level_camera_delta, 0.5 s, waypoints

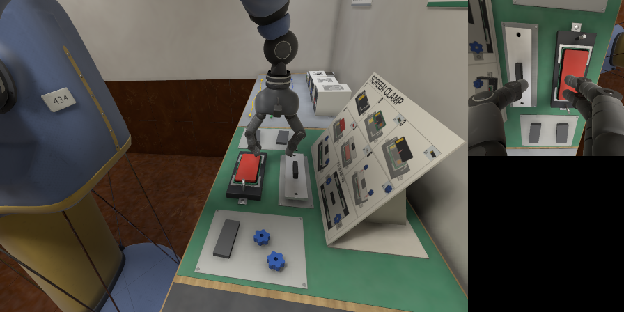R 90 343 578, -4 100 0, -98 -4 19, 67, tips 0 -46 177, 15 44 178, -15 44 178. Camera 445, -3 53 85, 100 6 0

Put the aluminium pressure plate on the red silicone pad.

R565519488501499501501t500500500i500499500m500499500
